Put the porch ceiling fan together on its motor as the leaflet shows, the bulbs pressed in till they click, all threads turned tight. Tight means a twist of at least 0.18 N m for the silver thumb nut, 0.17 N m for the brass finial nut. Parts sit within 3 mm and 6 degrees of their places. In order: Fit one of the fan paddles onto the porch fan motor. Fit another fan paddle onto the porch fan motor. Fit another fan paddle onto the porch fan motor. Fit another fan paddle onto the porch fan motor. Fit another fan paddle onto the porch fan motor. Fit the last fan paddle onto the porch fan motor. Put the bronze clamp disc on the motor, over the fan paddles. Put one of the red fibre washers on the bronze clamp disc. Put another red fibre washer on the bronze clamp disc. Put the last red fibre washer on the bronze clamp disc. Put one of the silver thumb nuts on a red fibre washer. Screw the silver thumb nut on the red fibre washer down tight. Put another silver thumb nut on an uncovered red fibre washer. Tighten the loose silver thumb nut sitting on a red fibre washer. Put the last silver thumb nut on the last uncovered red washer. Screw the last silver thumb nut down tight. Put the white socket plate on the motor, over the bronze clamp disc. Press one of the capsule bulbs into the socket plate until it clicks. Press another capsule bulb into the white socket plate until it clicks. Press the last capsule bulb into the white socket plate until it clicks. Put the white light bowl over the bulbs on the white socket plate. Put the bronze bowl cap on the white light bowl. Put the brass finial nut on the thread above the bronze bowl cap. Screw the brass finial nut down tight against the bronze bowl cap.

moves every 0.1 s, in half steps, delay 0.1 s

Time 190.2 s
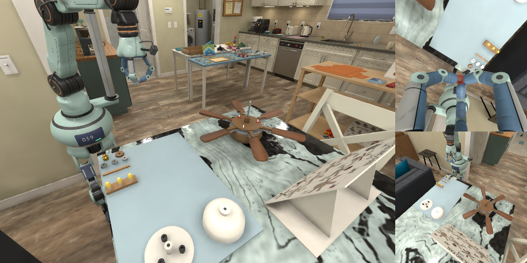C535 R446559405500600500417500444012t500485632i512506632m488506631e370504447

B501504499
B502508498
B503511497
B504514497
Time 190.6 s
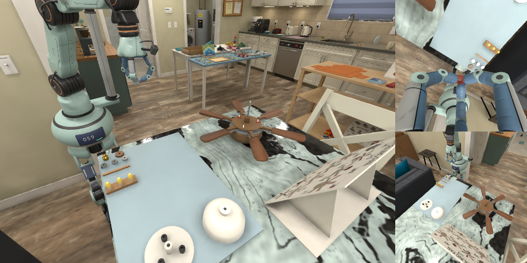C535 R447559405500600500417500444012t500485632i512506632m488506631e372504447

B504517497
Rm503498498 B505520496
B506523495
B507526494
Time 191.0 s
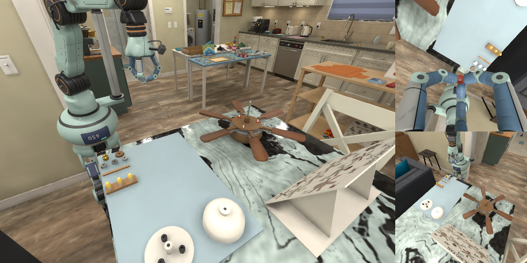C535 R453559407500600500417500445012t500485632i512506632m488506631e378504450

B507528494
B508530494
B508532493
B509533492
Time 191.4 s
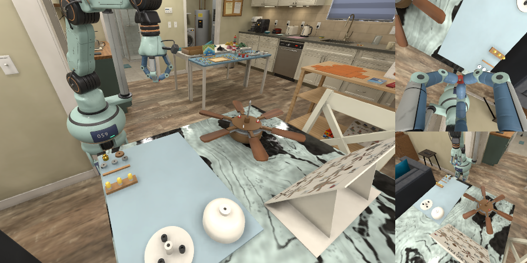C535 R463559410500600500416500446012t500485632i512506632m488506632e390504455

B510535492
B510536492
B510537492
B510538492
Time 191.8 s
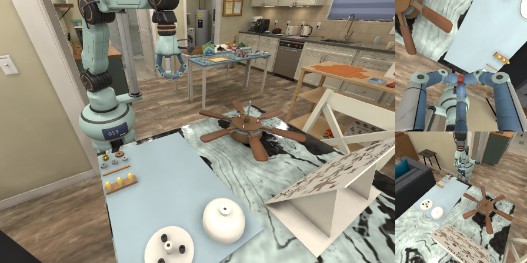C535 R476559413500600500414500448012t500485632i512506632m488506632e404504460

B510539492
B510539492
B510539491
B510538491
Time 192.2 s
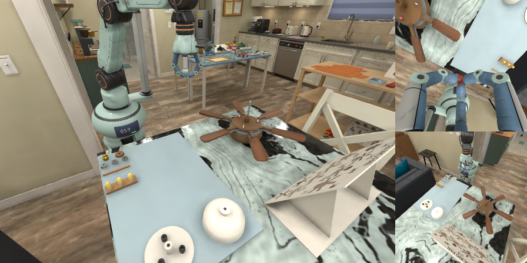C535 R491559417500600500413500450012t500485632i512506632m488506632e419504465

B510538492
B510537492
B510535492
B509534493
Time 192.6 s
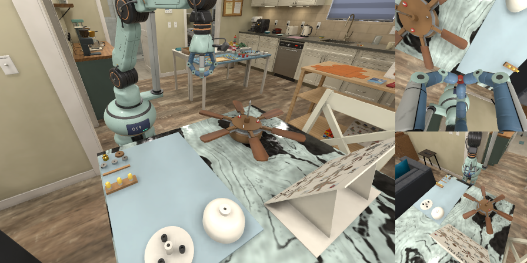C535 R505559420500600500412500453012t500485632i512506632m488506632e435504470

B509532493
B508531493
B508529494
B507527494
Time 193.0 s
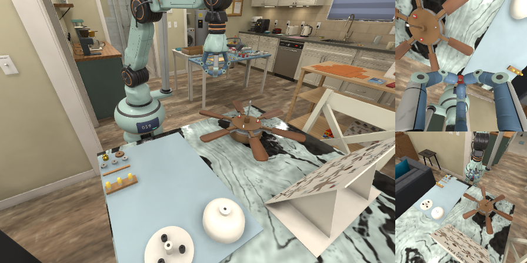C535 R518559423500600500411500455012t500485632i512506632m488506632e448504474

B506524495
B505521495
B505518496
B504516497
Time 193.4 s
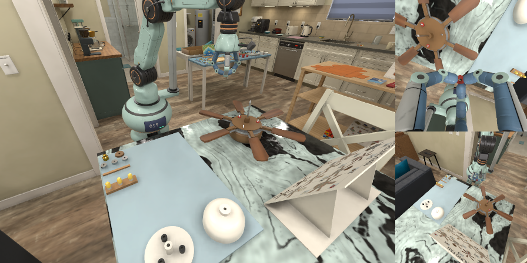C535 R527559425500600500410500456012t500485632i512506632m488506632e459504477

B503513497
B503509498
B502506499
hold
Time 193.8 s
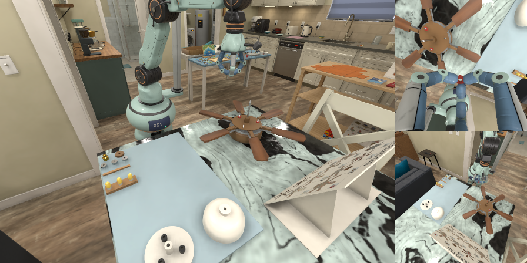C535 R532559425500600500410500457012t500485632i512506632m488506632e464504478

Rt500504497m502498499 B500504499
B500510499
B501518499
B501524499
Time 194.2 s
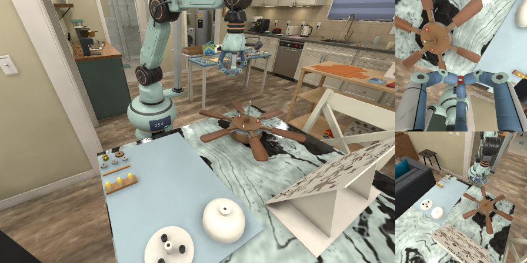C535 R533559426500600500410500457012t500485632i511507632m488506632e466504479

B501528499
B501530499
B501527499
B501522499
